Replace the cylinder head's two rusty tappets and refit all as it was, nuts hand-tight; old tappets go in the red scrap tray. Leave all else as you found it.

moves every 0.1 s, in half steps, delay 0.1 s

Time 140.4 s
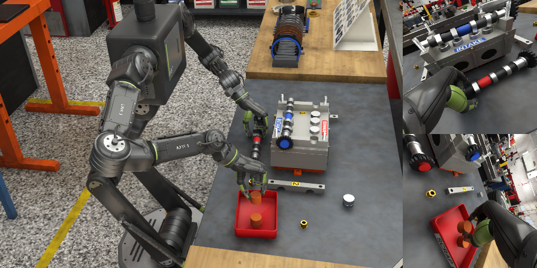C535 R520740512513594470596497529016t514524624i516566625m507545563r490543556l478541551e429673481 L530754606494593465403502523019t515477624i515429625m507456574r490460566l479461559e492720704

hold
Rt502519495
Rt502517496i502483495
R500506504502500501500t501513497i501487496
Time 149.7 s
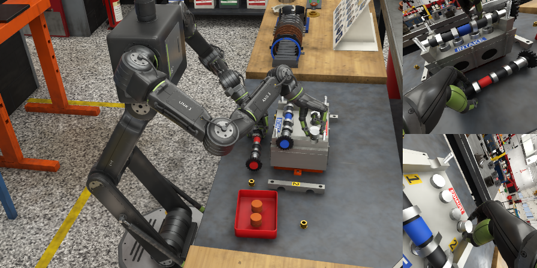C535 R573726566505595469599499512016t514525624i515568626m506545563r490543556l478542551e496694522 L531754606494593465403502523019t515477624i515429625m507456574r490460566l479461559e492720704

R497504501i501493499m500500502r500499501
R498502499t500510498i501491498
Rt500511498i501490498m501500500r500500499
Rt500508498i500492498m500500499l500500499
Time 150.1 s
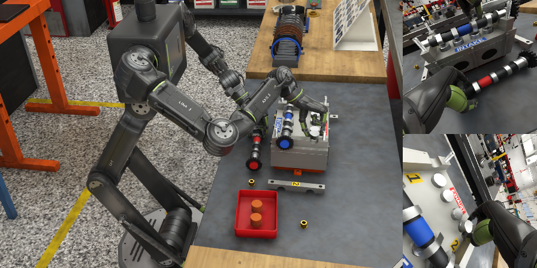C535 R573727566505595469599499512016t515525624i515568626m506545564r490542557l478541552e496695522 L531754606494593465403502523019t515477624i515429625m507456574r490460566l479461559e492720704

Rt501506499i501493499m500499500r500501500l501500500
R496498500t501504499i501495499m500499502r500500502l500500501
R496502500501500498500i501496499m500499503r500499503l501499503
R497508501499500497500t500503500i500496499m500500504r500498503
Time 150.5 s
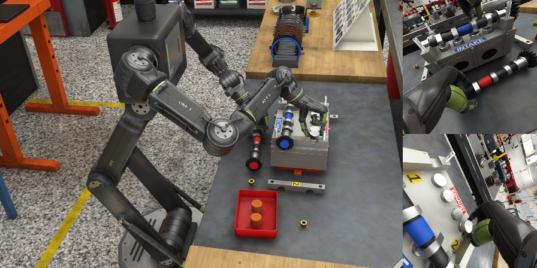C535 R573728566505595469599499512016t515524624i515568626m506544566r490542559l478541553e496695522 L531754606494593465403502523019t515477624i515429625m507456574r490460566l479461559e492720704

R498510499m500500504r500499503l501499503
R498508499t500504499m500500502l500500501
R498504499t500502500i500499500m500500499r500500499l500500499
Rt500499500i500501500m500500498
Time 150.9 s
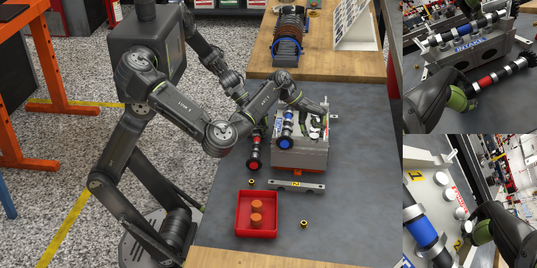C535 R573729566506595468599498512017t514524625i515568626m507544568r490541561l479540555e496696522 L530754606494593465403502523019t515477624i515429625m507456574r490460566l479461559e492720704

R498502499t501497500i501503500m500500498
Rt501495500i500504500r500501499
hold
Ri500502500
